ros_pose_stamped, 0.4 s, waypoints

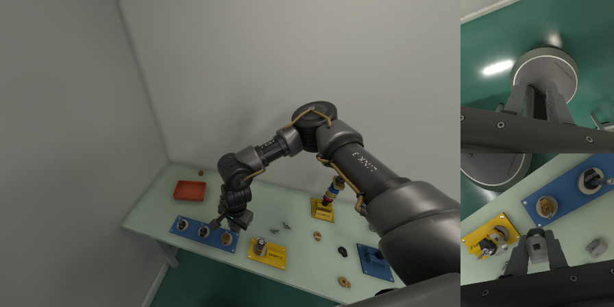R 413 -94 122, 0 0 -100, 72 69 0, 25. L 190 260 19, 0 0 -100, 50 -87 0, 30. Base. Camera 132 -17 747, 73 -15 -67, -21 -98 0
right_pose: {position: {x: 0.4131, y: -0.0942, z: 0.1225}, orientation: {x: -0.393, y: -0.919, z: 0.002, w: 0.001}}
right_gripper: {position: 0.0248}
left_pose: {position: {x: 0.1898, y: 0.2596, z: 0.0185}, orientation: {x: -0.966, y: -0.259, z: 0.000, w: 0.001}}
left_gripper: {position: 0.0299}
base: {forward: 0.0000, left: 0.0000, turn_left: 0.000}

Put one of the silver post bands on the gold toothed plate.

right_pose: {position: {x: 0.4212, y: -0.0641, z: 0.1041}, orientation: {x: -0.246, y: -0.969, z: 0.000, w: 0.001}}
right_gripper: {position: 0.0003}
left_pose: {position: {x: 0.1898, y: 0.2596, z: 0.0185}, orientation: {x: -0.966, y: -0.259, z: 0.000, w: 0.000}}
